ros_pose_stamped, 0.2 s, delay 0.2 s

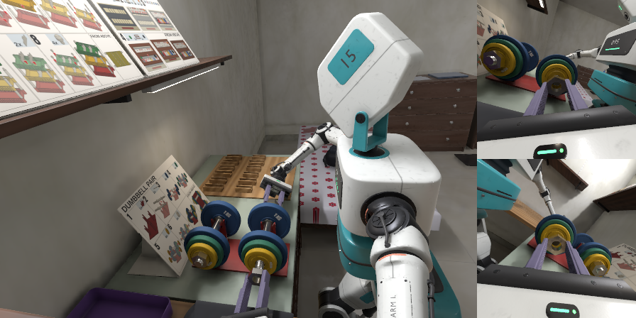R 368 -128 103, -2 100 0, 89 1 45, 44. L 363 224 97, 1 -100 0, -89 -1 45, 44. Base. Camera 220 764 695, 26 -88 -40, -97 -24 -10
right_pose: {position: {x: 0.3681, y: -0.1284, z: 0.1027}, orientation: {x: -0.365, y: -0.606, z: -0.600, w: 0.374}}
right_gripper: {position: 0.0443}
left_pose: {position: {x: 0.3630, y: 0.2239, z: 0.0968}, orientation: {x: 0.604, y: -0.366, z: 0.374, w: 0.601}}
left_gripper: {position: 0.0443}
base: {forward: 0.0000, left: 0.0000, turn_left: 0.000}

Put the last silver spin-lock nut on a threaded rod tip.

right_pose: {position: {x: 0.3682, y: -0.1175, z: 0.0995}, orientation: {x: -0.365, y: -0.605, z: -0.600, w: 0.375}}
right_gripper: {position: 0.0303}
left_pose: {position: {x: 0.3628, y: 0.2091, z: 0.0990}, orientation: {x: 0.607, y: -0.365, z: 0.374, w: 0.599}}
left_gripper: {position: 0.0298}
